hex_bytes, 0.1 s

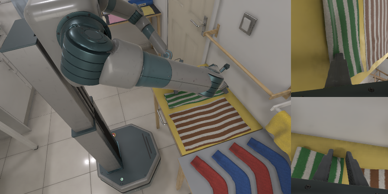R 452 854 721, 54 83 16, 29 -1 -96, 32. L 131 863 735, 19 74 -64, 21 -67 -71, 0. Base. Camera 1641, -7 77 63, 100 9 0

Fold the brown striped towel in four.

81F8007AA800800800BF98028307A3800800800FFF800800800
